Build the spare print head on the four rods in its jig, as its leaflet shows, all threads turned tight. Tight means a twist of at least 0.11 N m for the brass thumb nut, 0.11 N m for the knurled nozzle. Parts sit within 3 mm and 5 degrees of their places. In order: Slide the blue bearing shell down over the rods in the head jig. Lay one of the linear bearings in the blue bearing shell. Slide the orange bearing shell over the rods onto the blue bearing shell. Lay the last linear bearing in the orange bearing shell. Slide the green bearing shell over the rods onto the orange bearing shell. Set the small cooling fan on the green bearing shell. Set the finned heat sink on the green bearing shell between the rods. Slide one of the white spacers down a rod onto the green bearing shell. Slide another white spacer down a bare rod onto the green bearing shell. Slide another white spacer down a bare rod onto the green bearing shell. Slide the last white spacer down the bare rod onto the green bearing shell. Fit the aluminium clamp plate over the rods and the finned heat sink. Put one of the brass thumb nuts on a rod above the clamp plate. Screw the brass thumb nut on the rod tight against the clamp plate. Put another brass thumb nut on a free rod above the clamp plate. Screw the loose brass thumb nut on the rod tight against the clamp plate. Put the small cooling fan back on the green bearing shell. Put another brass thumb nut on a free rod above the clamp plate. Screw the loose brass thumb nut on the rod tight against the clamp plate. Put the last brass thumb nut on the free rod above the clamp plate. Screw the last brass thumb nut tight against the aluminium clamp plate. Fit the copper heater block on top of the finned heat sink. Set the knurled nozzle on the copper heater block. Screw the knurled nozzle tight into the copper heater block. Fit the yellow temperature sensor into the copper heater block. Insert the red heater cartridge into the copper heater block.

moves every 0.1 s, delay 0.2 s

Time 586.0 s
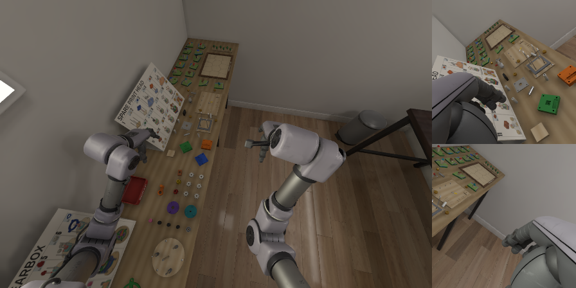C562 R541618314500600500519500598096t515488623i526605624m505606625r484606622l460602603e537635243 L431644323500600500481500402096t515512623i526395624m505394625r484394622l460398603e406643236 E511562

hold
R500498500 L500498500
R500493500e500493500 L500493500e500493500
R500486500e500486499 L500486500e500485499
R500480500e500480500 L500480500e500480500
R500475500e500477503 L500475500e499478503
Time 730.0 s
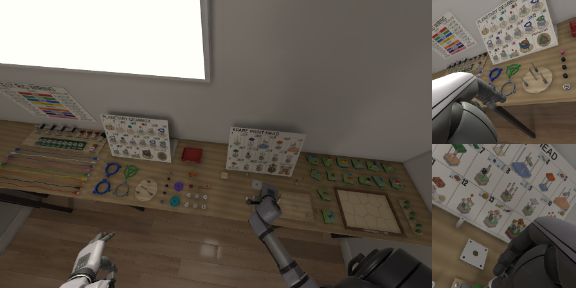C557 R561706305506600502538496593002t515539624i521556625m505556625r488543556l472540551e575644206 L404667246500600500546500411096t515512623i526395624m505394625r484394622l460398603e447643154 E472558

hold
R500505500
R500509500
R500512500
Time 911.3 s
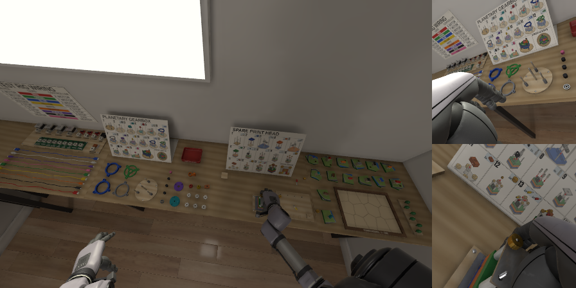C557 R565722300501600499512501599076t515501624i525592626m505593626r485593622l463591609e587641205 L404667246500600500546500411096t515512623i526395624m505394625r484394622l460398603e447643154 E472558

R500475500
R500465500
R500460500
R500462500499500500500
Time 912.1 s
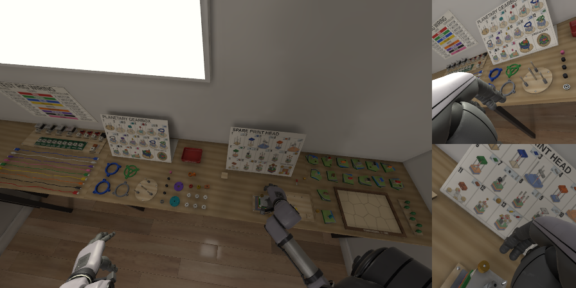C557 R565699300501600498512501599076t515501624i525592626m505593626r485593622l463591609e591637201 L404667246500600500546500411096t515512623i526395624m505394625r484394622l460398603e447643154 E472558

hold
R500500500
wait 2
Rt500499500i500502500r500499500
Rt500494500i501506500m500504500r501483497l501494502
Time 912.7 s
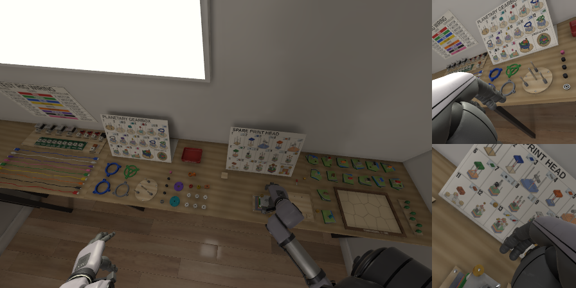C557 R565695300501600498512502599076t515501624i525592626m505593626r485593622l463591609e592637201 L404667246500600500546500411096t515512623i526395624m505394625r484394622l460398603e447643154 E472558

Rt500490499i501507500m500509500r504456480l507467499
Rt500489499i501507500m500512500r503454460l510448478
Ri501507499r502471451l508460455
Rl503483457
Rl500500475
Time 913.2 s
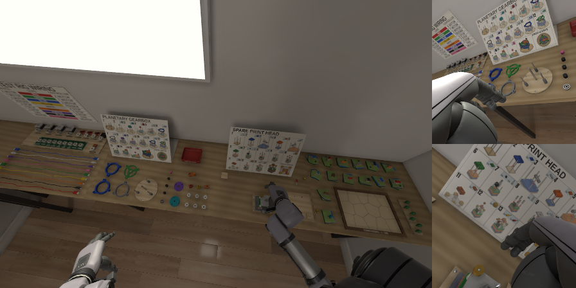C557 R565695300501600498512502599095t515491624i525601626m505602626r489549600l471553605e592637201 L404667246500600500546500411096t515512623i526395624m505394625r484394622l460398603e447643154 E472558

Rr500500496
Rt501506501i500498500m500499499
R500501501500501500500t501509502i499495501m500496500
R500502502500502500500t500511501i499493500m500492500
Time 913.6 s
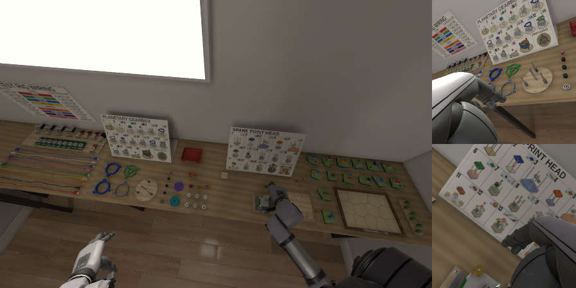C557 R565695300501600498512502599096t514488623i526605625m505606626r489540567l473537561e592637201 L404667246500600500546500411096t515512623i526395624m505394625r484394622l460398603e447643154 E472558

R499502503500503500500t500511500i499493499m500490500
R499502503501503500500t500510500m500490500
R499503503501503500500t500509500i499494499m500490500
R499503502500502500500t500510500i499492500m500490500
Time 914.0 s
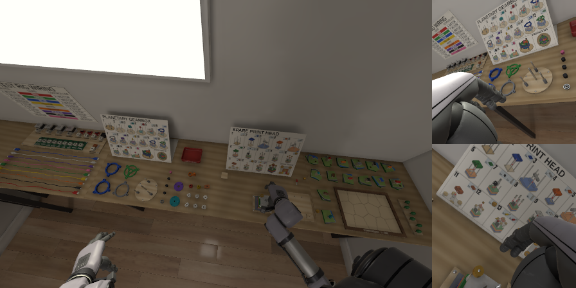C557 R565696300501600498514502599083t515499625i525596627m505599625r489540566l473537560e591638201 L404667246500600500546500411096t515512623i526395624m505394625r484394622l460398603e447643154 E472558

R499503503500503501500t500511500i499490500m500489500
R499503503500503501500t500510500i499490500m500489500
R499503503500503500500t500509500i499490500m500489500
R499503503500503500500t500509500i499490500m500489500
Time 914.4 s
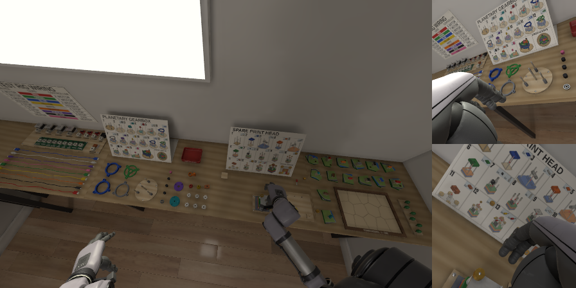C557 R565697302500600499519501598056t515514625i524585625m505584625r489540566l473537560e589639202 L404667246500600500546500411096t515512623i526395624m505394625r484394622l460398603e447643154 E472558

R499503502500503500500t500509500i499489500m500489500
R500503502500503500500t500503500i500495500m500495500
R499502503501503500500t500504500i500495500m500496500
R499502504501503500500t500504498m500497499l500500499
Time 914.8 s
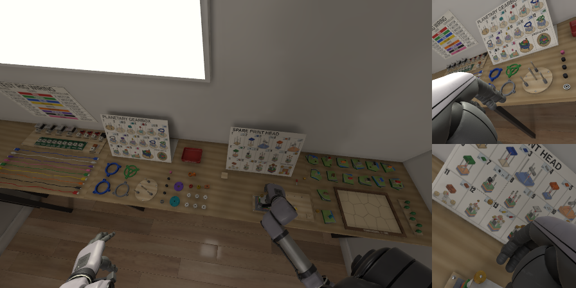C557 R564699303500600499523501597030t515525625i523571625m505570626r489540566l473537560e588640203 L404667246500600500546500411096t515512623i526395624m505394625r484394622l460398603e447643154 E472558

R499503503500502500500t501515496i499492498m500492497r500500498l500500498
R500502502500502500500t499500500i500499500m500499500r500499500l500501500
R500501501t500506499i500496499m500497499r500500499l500500499
R500501501500501500500t499493502i500502501m500503502r500500501l500500501
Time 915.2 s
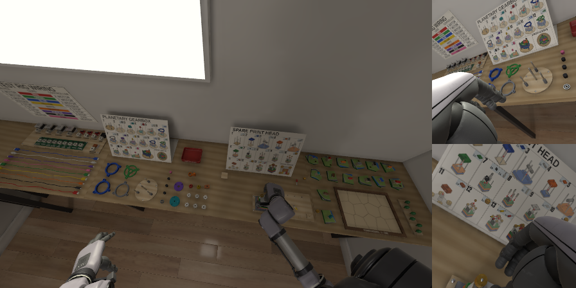C557 R564700304500600499527501596017t516533623i522565625m505563624r489540565l473537559e586641204 L404667246500600500546500411096t515512623i526395624m505394625r484394622l460398603e447643154 E472558

Rt500495501
Rm500503501
Rm500501500
hold
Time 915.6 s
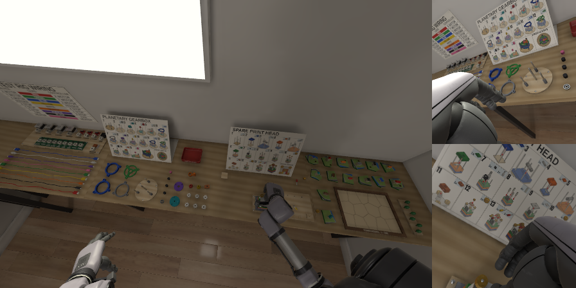C557 R564700304500600500529501596019t515531624i522565625m505564625r489540566l473537559e585641205 L404667246500600500546500411096t515512623i526395624m505394625r484394622l460398603e447643154 E472558

hold
R495510501
R491518502
R492514502
hold
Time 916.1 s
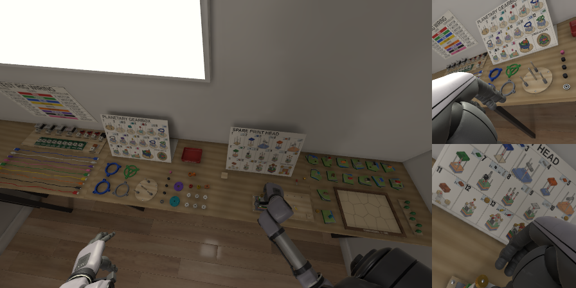C557 R563702305500600500529500596021t515529624i522565625m505565625r489540566l473538560e584642205 L404667246500600500546500411096t515512623i526395624m505394625r484394622l460398603e447643154 E472558

hold
hold
R500506500500489500500
R500512500500478500500
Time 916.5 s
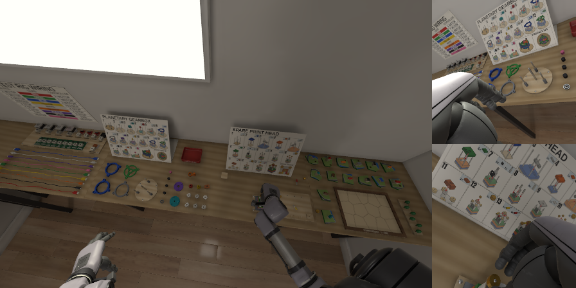C557 R561705305500600499529500596021t515529624i522565625m505565625r489540566l473538560e582643206 L404667246500600500546500411096t515512623i526395624m505394625r484394622l460398603e447643154 E472558

R501510499500473500500
R501505499500475500500
R501501500500485501500
hold
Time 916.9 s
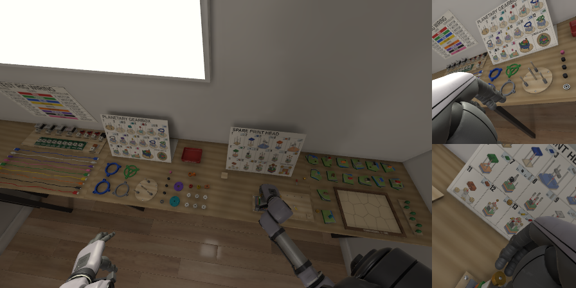C557 R561709305500600499503501600021t515529624i522565625m505565625r489540566l473538560e588641207 L404667246500600500546500411096t515512623i526395624m505394625r484394622l460398603e447643154 E472558

R499500500500499500500
hold
R500500500
hold
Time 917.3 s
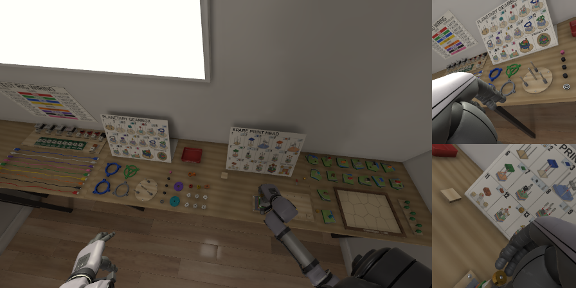C557 R561709305500600500489500599021t515529624i522565625m505565625r489540566l473538560e593640208 L404667246500600500546500411096t515512623i526395624m505394625r484394622l460398603e447643154 E472558

Rt500502500i500498500m500498500
Rt500505500i499495500m500495500
Ri499494500m500495500
Rt500504500i499494500m500495500
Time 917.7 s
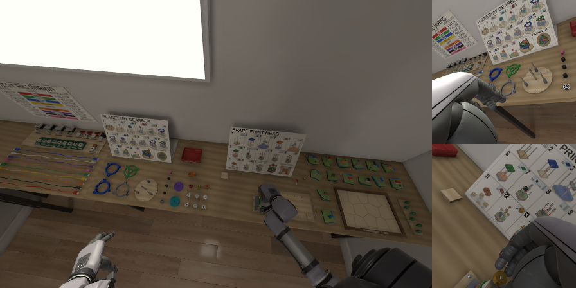C557 R561709305500600500489500599019t515530624i522564626m505564625r489540566l473538560e593640208 L404667246500600500546500411096t515512623i526395624m505394625r484394622l460398603e447643154 E472558

Rt500504500i500500499m500494500
Rt501507498i500495498m500496498
Rt502521492i499488496m500491495r500500498l500500498
Rt503527488i499485495m500488493r500500497
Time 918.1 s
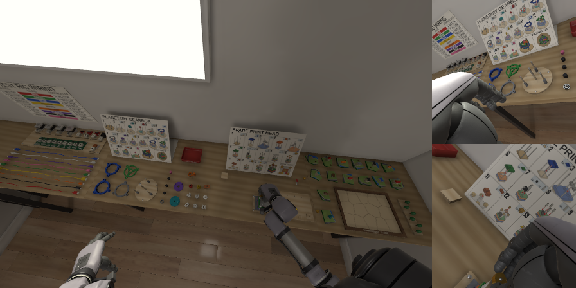C557 R561709305500600500489500599012t515533625i522561625m505559626r489540566l473538560e592640208 L404667246500600500546500411096t515512623i526395624m505394625r484394622l460398603e447643154 E472558

Rr500500497l500500497
Ri499484494m500487493r500500497
Rm500486493r500500497l500500498
Rt504525489r500500497l500500498
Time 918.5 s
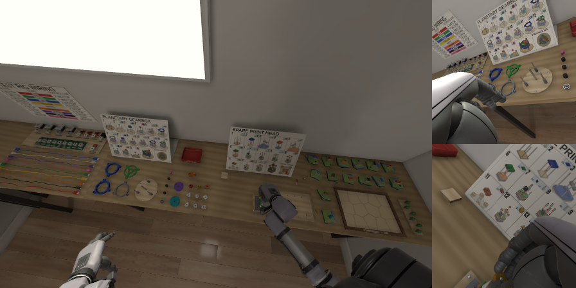C557 R561709305500600500489500599008t515536624i522559625m505559625r489540563l473538557e593640208 L404667246500600500546500411096t515512623i526395624m505394625r484394622l460398603e447643154 E472558

Rt504527488i499484494m500484492r500500497l500500498
Rt504528487r500501497l500500498
Rt505532485i499482493m500482491l500501498
R500500500500501500500t506535482i498480491m500481489r500501498l500501498
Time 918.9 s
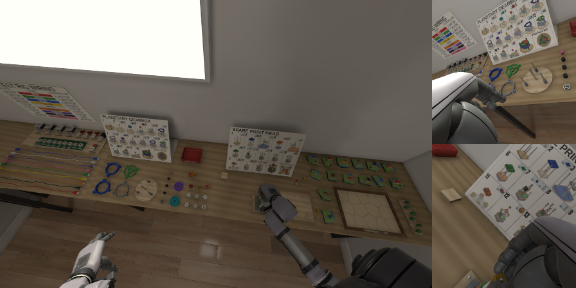C557 R561709305500600500489500599008t514536624i521558625m505559625r489540559l473538554e593640208 L404667246500600500546500411096t515512623i526395624m505394625r484394622l460398603e447643154 E472558

R501501500500507500500r500501499l500501498
R501501499500513500500r500501499
R500502499500515500500i498481492r500502499l500501499
R501502499500515500500
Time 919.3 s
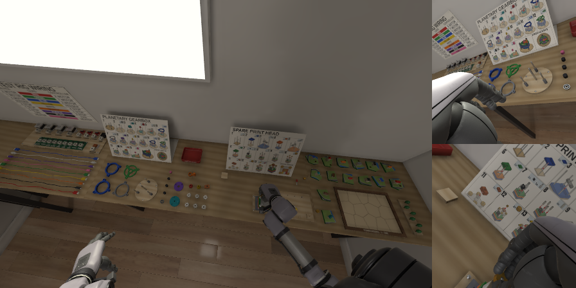C557 R561709305500600500496500600007t514536624i521557625m505560625r488542557l473539552e592640207 L404667246500600500546500411096t515512623i526395624m505394625r484394622l460398603e447643154 E472558

R501501499500516500500
R501501499500515499500
R501502499500510499500t511535482i499484493m500478489l500501500
hold
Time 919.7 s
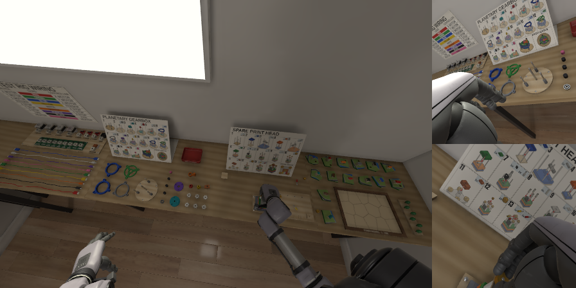C557 R561709305499600500515500599007t511536623i521556625m505561625r488543556l472539551e585642206 L404667246500600500546500411096t515512623i526395624m505394625r484394622l460398603e447643154 E472558

hold
hold
R500500500500500500500t513535482m500477488
hold
hold
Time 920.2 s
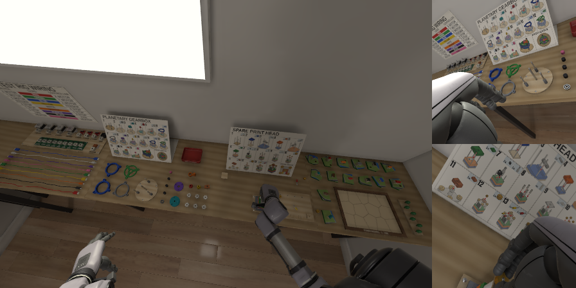C557 R561709305500600500523500597007t510536623i521556625m505561626r488543556l472540551e583642206 L404667246500600500546500411096t515512623i526395624m505394625r484394622l460398603e447643154 E472558

Rt505530484i499486493m500482491
hold
Rt505529484
Rt505525487i499489494m500485492r500499501
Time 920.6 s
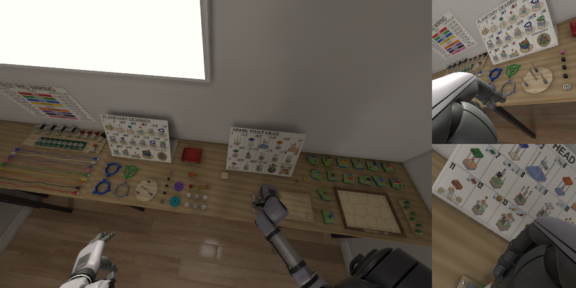C557 R561708306500600501523499597000t514541622i521553624m505558625r488543556l472540551e583642206 L404667246500600500546500411096t515512623i526395624m505394625r484394622l460398603e447643154 E472558

Rt503510496i500499498m500494496r500498504l500498503
Rt501493501i501509501m500504500r500498506l500499504
R501503498t501488502i501512502m500506501r500497507l501498506
Rt501485502i501513502m500507501r500499506l500499506
Rt500484503i501506501r500500504l500499504
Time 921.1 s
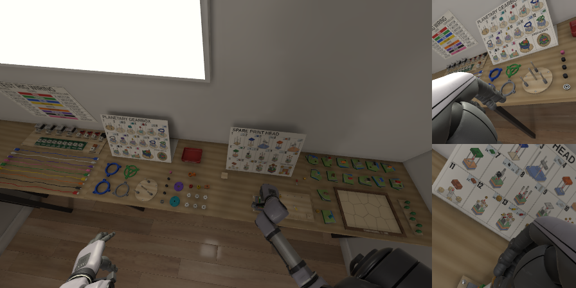C557 R561708306500600501523499597001t515541622i521555623m505559624r488541560l473539554e583642206 L404667246500600500546500411096t515512623i526395624m505394625r484394622l460398603e447643154 E472558

Rt499484503i500501500m500501500
Rt499493501r500500501
Rt500502500i500499500
Rt500505500
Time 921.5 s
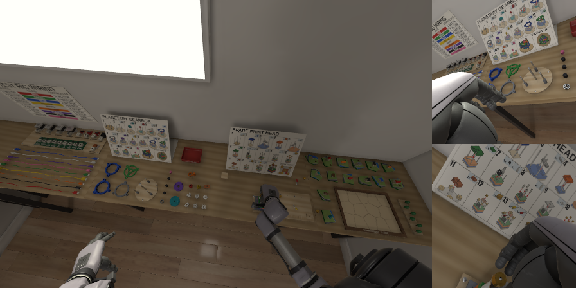C557 R561709305500600500523500597026t515525624i522566625m505566625r489540566l473538559e583642206 L404667246500600500546500411096t515512623i526395624m505394625r484394622l460398603e447643154 E472558

hold
hold
Rt500501500
R501499500
